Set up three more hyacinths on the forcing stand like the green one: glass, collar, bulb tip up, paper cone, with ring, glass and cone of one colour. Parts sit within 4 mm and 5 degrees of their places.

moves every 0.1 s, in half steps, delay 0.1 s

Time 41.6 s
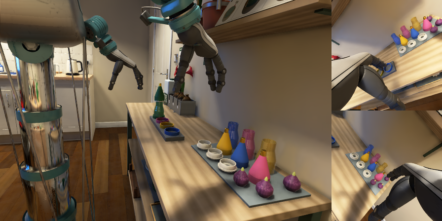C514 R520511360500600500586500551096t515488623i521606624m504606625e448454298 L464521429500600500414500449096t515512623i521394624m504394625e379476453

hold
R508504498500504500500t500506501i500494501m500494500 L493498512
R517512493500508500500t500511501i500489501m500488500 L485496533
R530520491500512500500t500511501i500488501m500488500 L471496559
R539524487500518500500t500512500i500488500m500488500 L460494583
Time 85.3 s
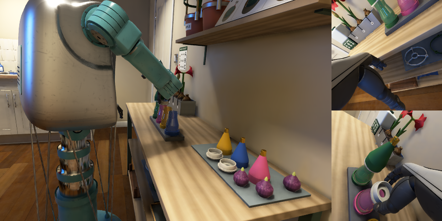C514 R500552527500600500552500586065t514506624i522587625m504587625e504517436 L420586540500600500423500436096t515512623i521394624m504394625e331521515

R513462477500506500500
R522466454500512500500
R535478431500518500500
R544492413500522500500
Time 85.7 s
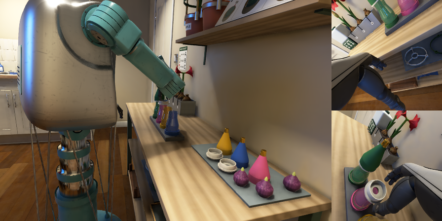C514 R503544521500600500557499582066t515506624i522587625m504587625e509518431 L420586540500600500423500436096t515512623i521394624m504394625e331521515

R548502403500526500500e531516423
R548506401499526502500
R548510403499526502500
R548514403497526500500
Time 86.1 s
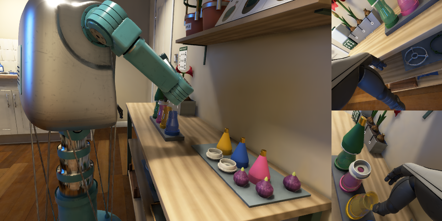C514 R513545501500600501571500571066t515506624i522587625m504587625e514521413 L420586540500600500423500436096t515512623i521394624m504394625e331521515

R548516403498526499500
R548516403498526499500
R548518403500526500500e511496410
R547518405499524502500
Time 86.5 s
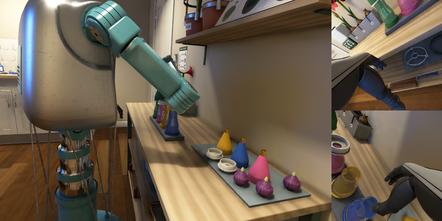C514 R523548480500600500583499556066t515506624i522587625m504587625e516522395 L420586540500600500423500436096t515512623i521394624m504394625e331521515

R549518406499524502500
R549518406498526499500
R550520405498526499500
R550522405500526500500
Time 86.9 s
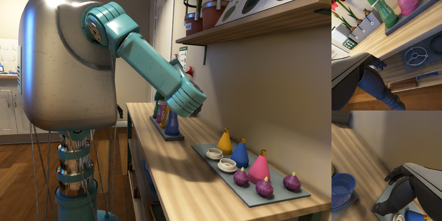C514 R533552460500600500592500540066t515506624i522587625m504587625e516519376 L420586540500600500423500436096t515512623i521394624m504394625e331521515

R550524408500524500500e493462417
R552526409500524500500
R557530412500524500500
R557538418500524500500
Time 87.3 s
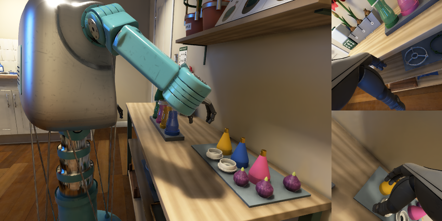C514 R544557440500600501597500523066t515506624i522587625m504587625e514511359 L420586540500600500423500436096t515512623i521394624m504394625e331521515

R552552429497522500500
R543564440498518499500
R530562460500512500500
R515552481500506500500
